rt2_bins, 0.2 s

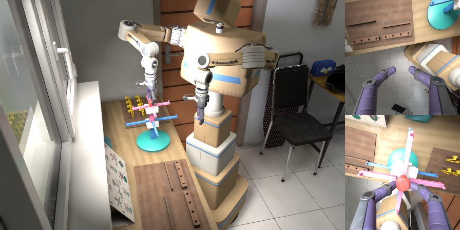R 313 -238 300, 1 0 -100, -48 -88 0, 24, tips 0 -20 145, 0 21 146. L 356 119 349, 0 -1 -100, -72 -70 0, 27, tips 0 22 146, 0 -22 147. Base. Camera 1355 735 1177, -65 -51 -57, -62 79 -1

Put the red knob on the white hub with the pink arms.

0 128 128 129 129 129 48 236 128 128 128 128 128 128 128 128 128 128 128 128 199 128 128 128 128 128 128 128 128 128
